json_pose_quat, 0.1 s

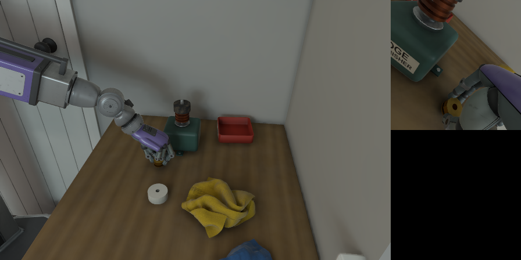R 562 301 783, 0 0 -100, 94 34 0, 24, tips 16 28 122, 24 66 123, 6 68 123, -8 29 64, -17 31 56. Camera 938 -260 1353, -34 75 -57, 91 42 1
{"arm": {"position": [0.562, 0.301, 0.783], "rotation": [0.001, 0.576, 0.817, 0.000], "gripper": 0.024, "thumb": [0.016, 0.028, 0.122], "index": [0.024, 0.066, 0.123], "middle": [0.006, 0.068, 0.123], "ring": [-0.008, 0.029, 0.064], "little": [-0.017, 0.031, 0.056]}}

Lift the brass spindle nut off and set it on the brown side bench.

{"arm": {"position": [0.562, 0.301, 0.777], "gripper": 0.009, "thumb": [0.017, 0.042, 0.118], "index": [0.023, 0.059, 0.122], "middle": [0.006, 0.061, 0.121], "ring": [-0.008, 0.029, 0.063], "little": [-0.016, 0.031, 0.057]}}
